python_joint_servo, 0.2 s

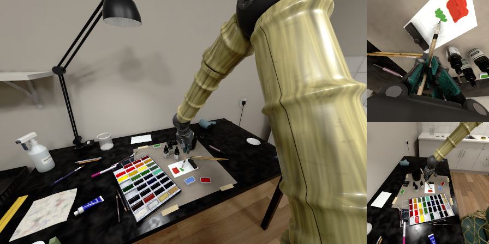R joints 150 5 6 112 -45 -31 82, 744 -259 89, 25 -23 -94, 68 73 0, 10. Torso joints 429. Base. Camera 138 -30 561, 86 -29 -42, -32 -95 0
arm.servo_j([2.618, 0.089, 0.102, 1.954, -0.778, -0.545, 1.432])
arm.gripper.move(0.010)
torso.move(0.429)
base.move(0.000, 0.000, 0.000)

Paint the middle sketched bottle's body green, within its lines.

arm.servo_j([2.614, 0.093, 0.102, 1.952, -0.783, -0.547, 1.432])
arm.gripper.move(0.000)
